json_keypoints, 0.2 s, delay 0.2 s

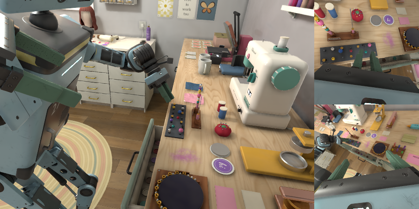R 268 -319 411, 62 48 -62, 49 -86 -17, 110. L 481 125 139, 54 -33 -78, -49 -87 2, 21. Base. Camera 406 -601 529, 3 86 -50, 100 -1 4
{"right": {"points": [193.8, -376.1, 485.3, 236.3, -263.1, 421.6, 299.9, -374.4, 399.5]}, "left": {"points": [416.4, 164.3, 232.3, 471.2, 107.4, 139.6, 491.5, 143.3, 138.8]}, "base": [0.0, 0.0, 0.000]}

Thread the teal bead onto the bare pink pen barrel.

{"right": {"points": [193.9, -376.4, 485.2, 236.4, -263.4, 421.6, 300.0, -374.6, 399.3]}, "left": {"points": [432.7, 122.6, 178.9, 494.5, 86.3, 80.4, 503.8, 126.5, 80.1]}, "base": [-0.1, 0.1, 0.000]}
